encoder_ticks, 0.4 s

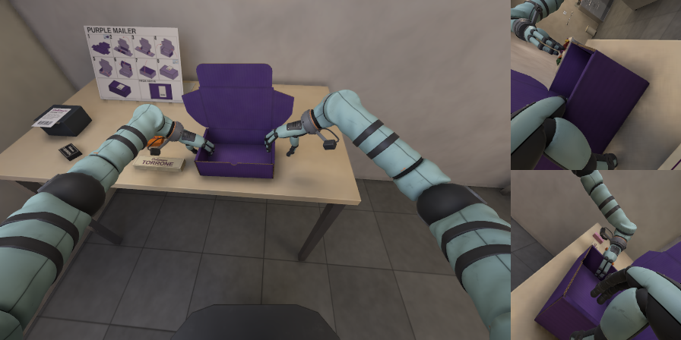R joints 62 38 -36 79 112 -80 -19, 568 -75 907, 3 17 -98, 19 97 18, 48, tips 13 9 104, 18 70 105, 4 70 105. L joints 67 34 -39 39 126 -84 -74, 645 183 818, 24 -13 -96, 8 99 -12, 30, tips 13 -18 104, 18 -60 105, 3 -61 106. Torso joints 213. Base. Head 0 42. Camera 153 -3 1330, 63 0 -78, 0 -100 0
2752,2476,1641,2952,3327,1132,1828,48,13,9,104,18,70,105,4,70,105,2808,2436,1604,2497,3487,1098,1204,30,13,-18,104,18,-60,105,3,-61,106,213,0,0,2048,2047,2526

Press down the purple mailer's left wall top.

2752,2479,1641,2961,3327,1132,1834,48,13,9,104,18,70,105,4,70,105,2795,2442,1609,2521,3475,1120,1192,31,13,-18,104,18,-61,105,3,-61,106,213,0,0,2048,2045,2525
